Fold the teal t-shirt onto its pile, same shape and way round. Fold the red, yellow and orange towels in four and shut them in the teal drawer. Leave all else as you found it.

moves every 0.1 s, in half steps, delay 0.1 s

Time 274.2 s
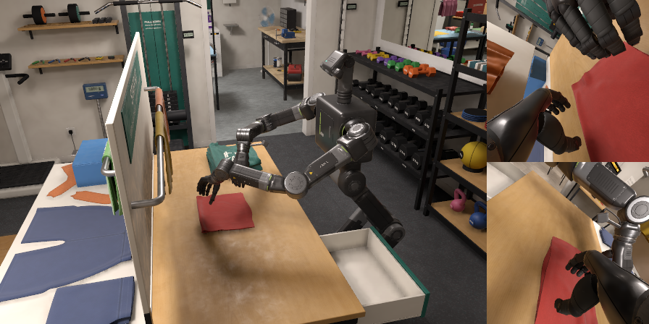C527 R493730654492600500488499401061t515509624i521584625m504584625r487585622l472587609e526692751 L453735628467594490537503407060t515491624i521416625m504416625r487415622l472413609e547696584

R511532455502474502500 L487530505
R509538457502478502500 L489530504
R504544460500480500500 L491528504
R500548463500482500500 L495526503
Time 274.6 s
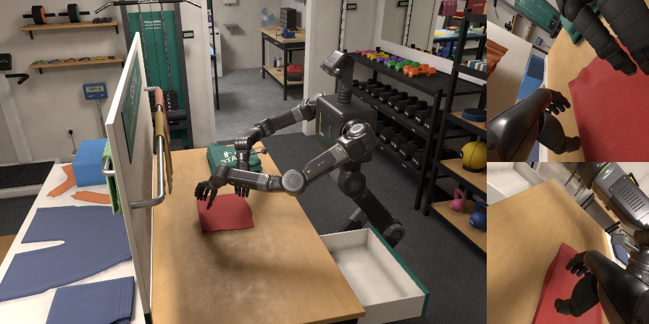C527 R495738645491600500507500400061t515509624i521584625m504584625r487585622l472587609e523695742 L449742630467594490537503407060t515491624i521416625m504416625r487415622l472413609e546696589

R498544469500486500500 L496524501
R499538475500488502500 L498520502
R499522485 L500510502
hold
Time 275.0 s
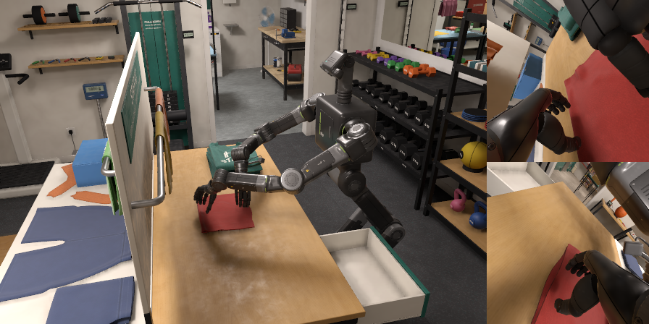C527 R494747639491600499517500401061t515509624i521584625m504584625r487585622l472587609e523699733 L448747630467594491537503407060t515491624i521416625m504416625r487415622l472413609e545696593

hold
hold
hold
R502504500 L502504498
R502510500 L502510498
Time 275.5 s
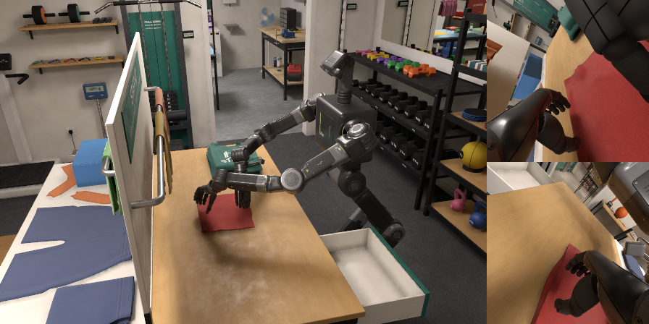C527 R494747638491600499517500401061t515509624i521584625m504584625r487585622l472587609e523699733 L448747630467594491537503407060t515491624i521416625m504416625r487415622l472413609e545696593

R502516500 L504514501
R502518500 L504516501
R502518500 L502518500
R502518498 L502518500
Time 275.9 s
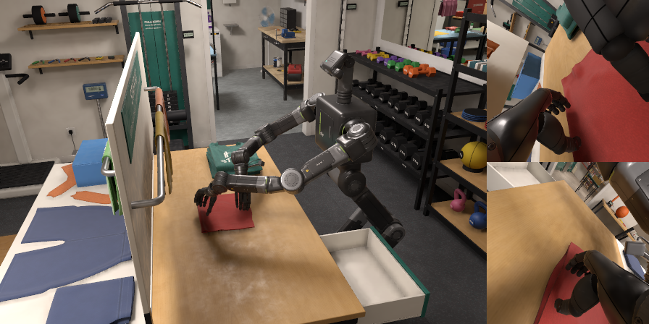C527 R494751639491600499517500401061t515509624i521584625m504584625r487585622l472587609e524701732 L448750630467594490537503407060t515491624i521416625m504416625r487415622l472413609e545697594

R502516498 L502516500
R502512498 L502512498
R502506500 L502506498
R502504500
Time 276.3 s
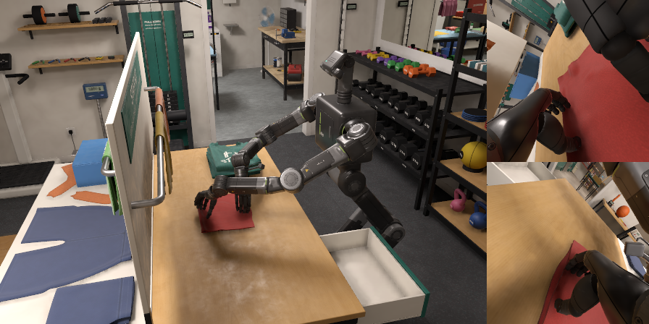C527 R494754638491600498517500401061t515509624i521584625m504584625r487585622l472587609e525702732 L448754630467594491537503407060t515491624i521416625m504416625r487415622l472413609e545697596

Rt501501501
hold
Lt501499500
hold
R502504500i501501501
Rt501501500m500501501 L502504500i499500501m500499501
hold
Rt500502500
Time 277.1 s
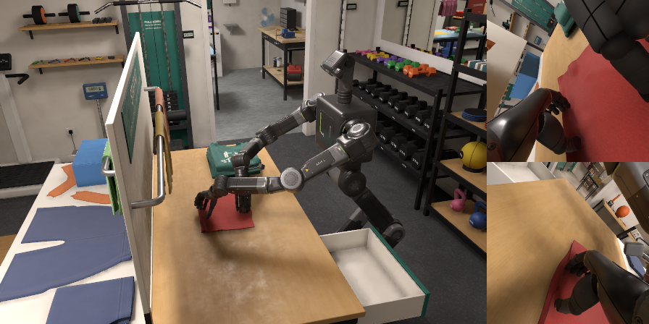C527 R494754638491600498517500401061t515509625i521584626m504584625r487585622l472587609e525702732 L448754630467594491537504407060t514491624i521416625m504416625r487415622l472413609e545697597

R502506500 Lt502499501
Li501500500
Rt500503500i500499500m500497500r500497500l500496500 Lt501496500m500503499r500503500l500503500
Rt500504500i500497500m500495500r500495500l500494500 Li501502500m500506500r500505500l500505500
Rm500495500r500495500 L502504498i500503500l500505500
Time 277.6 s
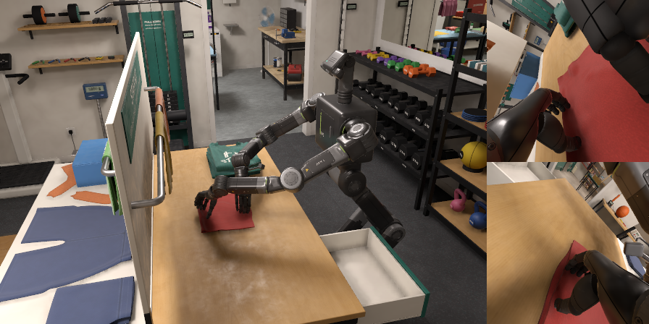C527 R494754638491600498517500401059t515509625i521583626m504583626r487583622l472584609e525702732 L448754630467594491537504407059t515490625i521416626m504417625r487417622l472415609e544697597

Rt500504500i500496500m500494500r500495500l500494500 Lt500495500m500505500r500505500l500505500
Rt500505500i500496500m500494500r500495500l500494500 Lm500506499r500505500l500505500
Ri500496500m500494500r500495500l500494500 Lt501495500i500503499m500506499r500505500l500505500
Ri500495500m500494500r500495500l500494500 Lt501495500m500505500r500506500l500505500
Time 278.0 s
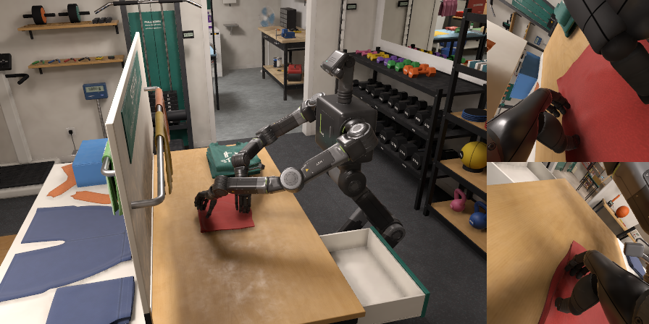C527 R494754638491600498517500401053t514511625i521580626m504577626r487577622l472577609e525702732 L448754630467594491537504407052t514487624i520417626m504424625r487423622l472422609e544697597

Rt501505500i500494500m500494500r500495500l500494500 Li501504500m500504500r500506500l500505500
Rm500494500r500495500l500494500 Lt501495500i501505500m500504500r500506500l500505500
Rt501505500i500494500m500493500r500495500l500495500 Lt501495500m500505500r500506500l500505500
Rt500506500i500494500m500493499r500495500l500495500 Lt501495500i500505500m500505500r500506500l500505500
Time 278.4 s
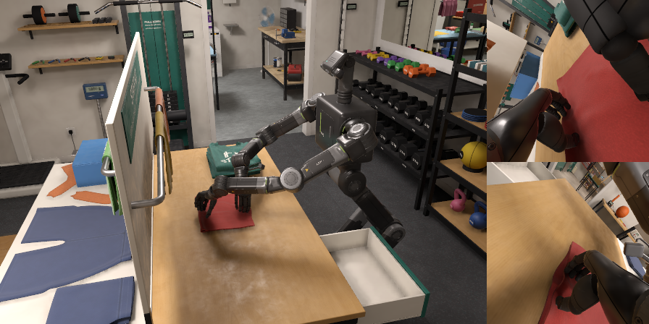C527 R494754638491600498517500401046t515514625i521576626m504572626r487571622l472569609e525702732 L448754630467594491537504407045t514484624i521420625m504429625r487430622l472428609e544697597

Ri500493500m500493499r500495500l500495500 Lt501495500i500505500m500505500r500506500l501505500
Rt500506500i500493500m500493499r500495500l501495500 Lt501495500i500505500m500505500r500506500l501505500
Rt501507500i500493500m500494500r500495500l501495500 Lt501494500i500505500m500505500r500506500l500505500
Rt501507500i500493500m500494500r500495500l500495500 L502504498498500500500t501494500i500505500m500505500r500506500l500505500
